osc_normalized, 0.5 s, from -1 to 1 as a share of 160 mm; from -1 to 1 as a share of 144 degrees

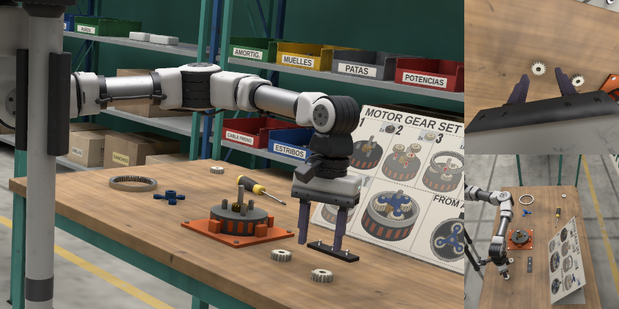R 329 -591 73, 0 1 -100, -1 100 1, 52. Base. Camera -944 -933 464, 91 37 -19, 39 -92 9

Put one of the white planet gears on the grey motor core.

[0.020, -0.049, -0.048, 0.003, 0.001, 0.000, 0.05, 0.000, 0.000, 0.000]
